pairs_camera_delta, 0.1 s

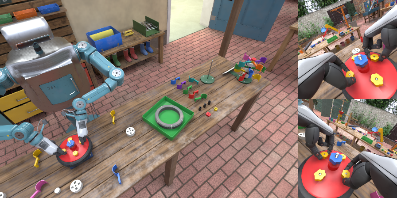R -484 292 917, 24 48 84, 73 49 -49, 7, tips 8 33 123, 18 67 124, 7 44 64. L -394 246 955, -22 77 60, -49 -62 62, 9, tips 20 -31 124, 15 -66 124, 7 -44 64. Base. Camera 946, -4 -69 -72

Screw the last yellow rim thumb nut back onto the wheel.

R: position x=+1 y=+2 z=-1 rotation rx=+0.0 ry=+7.6 rz=+7.2 grip=-7 thumb thumb_x=+12 thumb_y=+25 thumb_z=-10 index index_x=+1 index_y=-21 index_z=-7 middle middle_x=+0 middle_y=+1 middle_z=-1 | L: position x=+1 y=+1 z=-1 rotation rx=+0.4 ry=+6.5 rz=+7.6 grip=-9 thumb thumb_x=-3 thumb_y=-27 thumb_z=-10 index index_x=+4 index_y=+22 index_z=-8 middle middle_x=+0 middle_y=-1 middle_z=-1 | base forward=+0 left=+0 turn_left=+0.0
